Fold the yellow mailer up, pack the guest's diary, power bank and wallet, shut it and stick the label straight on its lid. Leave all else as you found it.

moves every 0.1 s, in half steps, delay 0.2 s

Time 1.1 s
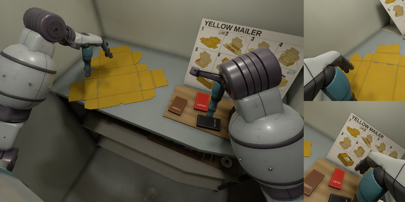C554 R553609333500600500549500587119t521486652i530630654m506630655e589629237 L438614384501600500451500413119t521513652i530370654m506370654e378618278

hold
R500488500e483500499 L501490502e487482500
R501466502502500499500e455492497 L501468502502500499500e470450499
R501444502504500499500e434476491 L501444502504500499500e458420499
R498442501e430466484 L500440500e459410496
R499454498e430464478 L499454498e464416492
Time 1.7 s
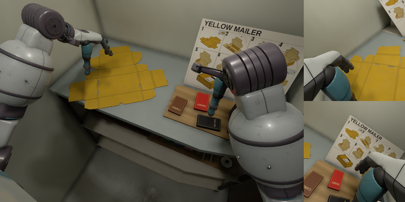C554 R554604333500600501549499587119t521486652i530630654m506630655e585629238 L439610384501600501451501413119t521513652i530370654m506370654e375614278

R499478498e433476473 L499476498e467430489
R499506498496500501500e436498476 L499504496496500501500e470450491
R499520498e456510486 L497516499e480474496
R500512500e480510498
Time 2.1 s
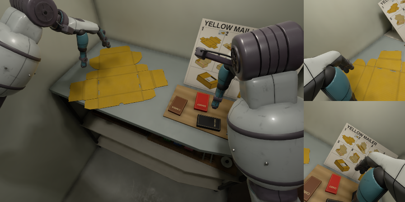C554 R553596333500600501548499588119t521486652i530630654m506630655e568622233 L438602384501600501451501413119t521513652i530370654m506370654e366595277

hold
hold
hold
L502498499
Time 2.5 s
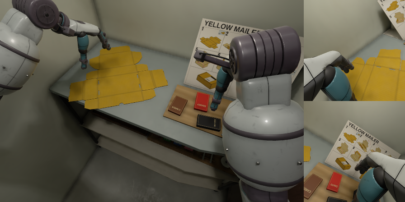C554 R553598333500600500548500587119t521486652i530630654m506630655e565624232 L438603384501600500451500413119t521513652i530370654m506370654e365594277

L504498501 B499501501
L511500503 B499501502
L516500505500502500500 B498502503
L521498506 B497503505
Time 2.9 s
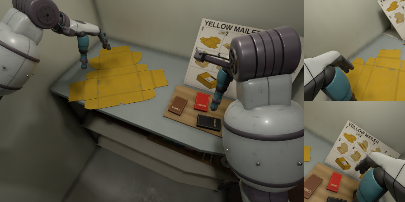C554 R553598333500600500548500588119t521486652i530630654m506630655e565624232 L438603384501600500452500412119t521513652i530370654m506370654e365594277

L526498509500502500500 B495504506
L530500509500504500500 B495505507
L536498510 B494506508
L543500512500504500500 B493507509
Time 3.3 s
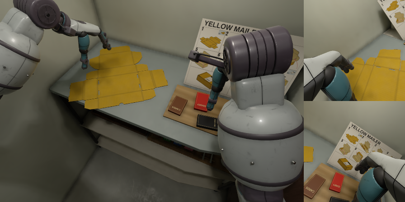C554 R549598333500600500547500588119t521486652i530630654m506630655e563624233 L439603384501600500452500412119t521513652i530370654m506370654e364593277

L548500512499504498500 B492507510
L553500515499504498500 B492508511
L557498516502504499500 B491509513
L560500517502506499500 B490509514
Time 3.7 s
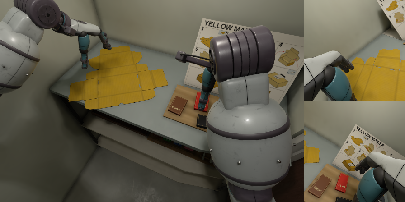C554 R542598333500600500545500589119t521486652i530630654m506630655e559624233 L439603384501600499451500413119t521513652i530370654m506370654e362593279

L562500518502506499500 B489510515
L569500518500506500500 B489510515
L573498519500506500500 B489511515
R500500500 L576500520499506498500 B488511516
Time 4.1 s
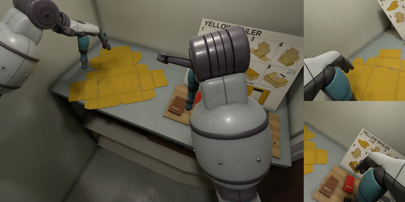C554 R531598333500600500541500591119t521486652i530630654m506630655e552624234 L439603384501600500451500413119t521513652i530370654m506370654e361594280

L578500522501508497500 B488512517
L578500522502508499500 B487512518
L580498521500508500500 B487512518
L582500521500506500500 B487512518
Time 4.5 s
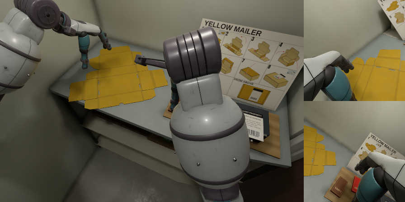C554 R519598333500600500537500593119t521486652i530630654m506630655e545624235 L439603385501600499451500413119t521513652i530370654m506370654e361596281

L584500522500506500500 B487513518
L584500522502508499500 B487513518
L583500524502508499500 B486513518
L582502523502508499500 B486513518
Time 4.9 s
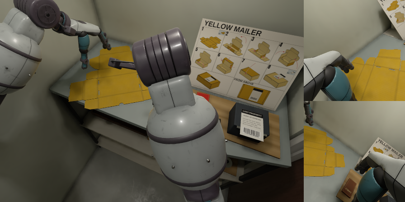C554 R505598332500600500532500595119t521486652i530630654m506630655e536624235 L439603384500600499451499413119t521513652i530370654m506370654e362597282

L584500522500506500500 B486513519
L582498521500506500500 B487512518
L582500523499506498500 B487512518
L580502521502508499500 B488512517
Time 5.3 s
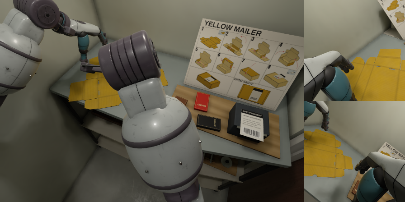C554 R490597330500600500527500596119t521486652i530630654m506630655e526624235 L439603384500600499451499413119t521513652i530370654m506370654e362597281

L576500522502508499500 B488512517
L571498520502506499500 B488511516
L571500520500506500500 B488510516
L570500516500506500500 B489510515
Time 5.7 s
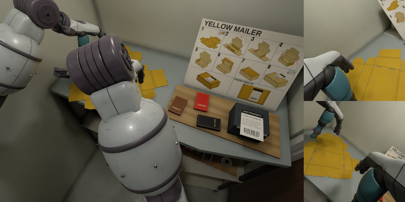C554 R478597328500600500523500597119t521486652i530630654m506630655e518624235 L439603385501600499451500413119t521513652i530370654m506370654e363597280

L566498517502506499500 B490510514
L560500517502504499500 B491509513
L553502517500504500500 B491508512
L551500516500504500500 B492508511
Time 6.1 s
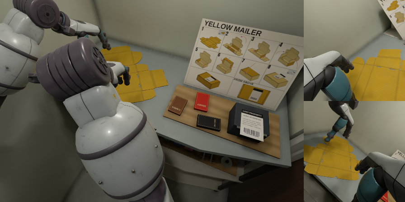C554 R467597325500600500519500598119t521486652i530630654m506630655e510624234 L439603385501600500451500413119t521513652i530370654m506370654e364595279

L548500512502504499500 B492508510
L541500510502504499500 B493507509
L535502510 B494505508
L530500509500502500500 B495504507
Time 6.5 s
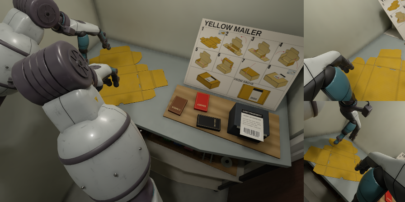C554 R458597323500600500516500599119t521486652i530630654m506630655e505624233 L439603385501600500451500413119t521513652i530370654m506370654e365594277

L528498508500502500500 B496504506
L523500506 B497503504
L514500504500502500500 B498502503
hold
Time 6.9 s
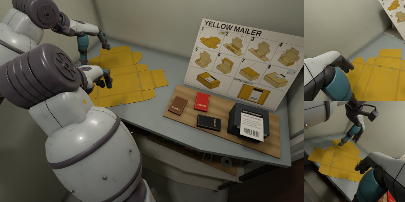C554 R454597322500600500514500599119t521486652i530630654m506630655e501624232 L439603385501600499452500412119t521513652i530370654m506370654e365593276

L503500501
hold
hold
hold
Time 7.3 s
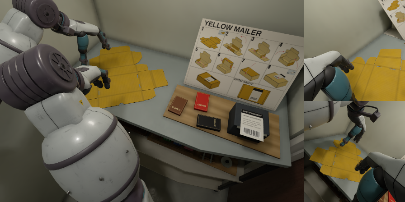C554 R452597321500600500514500599119t521486652i530630654m506630655e500624232 L439603385501600499451500413119t521513652i530370654m506370654e366592276

hold
Lt503499501i500498499
Lt534478503i501492497m500492499
Lt567442491i504473486m500476495
Lt571407467i506464477m500454483
Lt533391445i506466474m501457480
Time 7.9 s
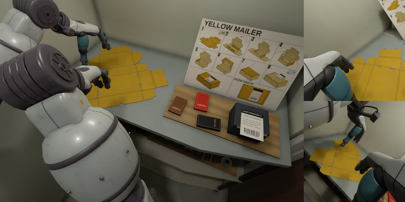C554 R452597321500600500514500599119t521486652i530630654m506630655e500624232 L439603385501600499451500413119t530510653i530368653m506368654e366592276

Lt490412448m501472483
Lt474449469i502488488m500485487
Lt481481489i501494494m500492492
Lt492499504i502500500m500517512
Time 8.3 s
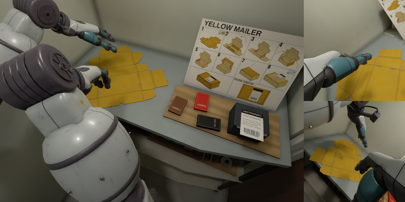C554 R453597321500600500514500599119t521486652i530630654m506630655e500624232 L439603385501600499451500413048t596395605i536332630m506320635e366592276

Lt491511515i503516512m500585526
Lt482520520i503528520m501630488
Lt472523516i503523516m501609440
Lt474517509i501515508m501555428
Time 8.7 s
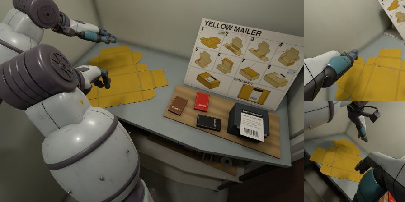C554 R452597321500600500514500599119t521486652i530630654m506630655e500624232 L439603385501600499451500413023t575379601i538332630m506340648e366592276

Lt485509504i500512506
Lt495504501i499509504m500501487
Lt500503501m500500495
R509506514500498500500e522492510 L490512503502494499500t500502500
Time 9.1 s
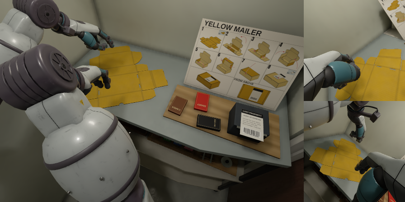C554 R452597321500600500514500599119t521486652i530630654m506630655e500624232 L439603385501600500451500413000t545402617i540359647m507450585e366592276

R530520549497494497500e573472532 L463544509508482498500
R551534583494488495500e619450551 L437576513514470498500
R563542600492486496500e635432556 L426590517518464497500
R563540602493486498500e618430549 L426588519520464496500
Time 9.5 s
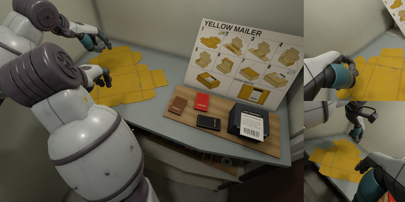C554 R454599325501600500512500599119t521486652i530630654m506630655e506622235 L436606385501600501456502410000t544404617i540364650m507450580e364594274

R563538600494488500500e579442538 L426584517520464496500
R561538596494488500500 L425586515520462498500
R561542596495488497500 L425588515518462498500
R563540600495486497500 L438576515516468499500
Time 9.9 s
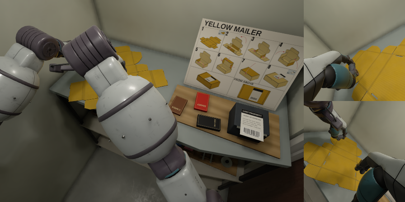C554 R467607345504600494503506600119t521486652i530630654m506630655e528608246 L421623390502599514479514403000t544404617i540364650m507450580e358605262

R563540602495486497500 L463544509510482499500
R563540600495488497500 L489516504
R562540598497488497500
R560542599496486495500
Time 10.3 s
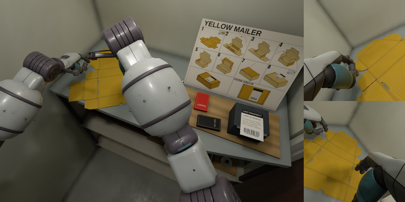C554 R479614364507599489494511599119t521486652i530630654m506630655e530601252 L409638392500597523500523403000t544404617i540364650m507450580e358613253

R560542599496486495500
R558540597496488495500
R559540595497488497500
R550534585497488497500
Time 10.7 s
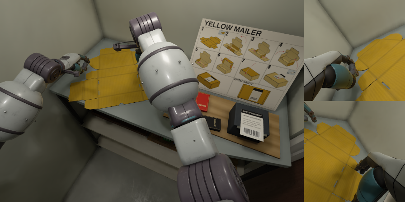C554 R491622384511598485485516598119t521486652i530630654m506630655e528590262 L409638392500597524500524403000t544404617i540364650m507450580e358613252

R533520553
hold
hold
hold
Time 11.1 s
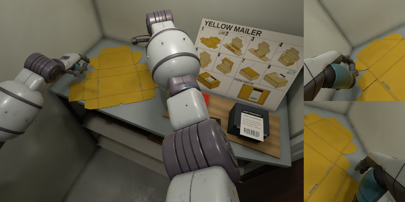C554 R501628400514597482479520596119t521486652i530630654m506630655e520575273 L409638393500597524500524403000t544404617i540364650m507450580e358613252

hold
hold
hold
R499502503 L499502503
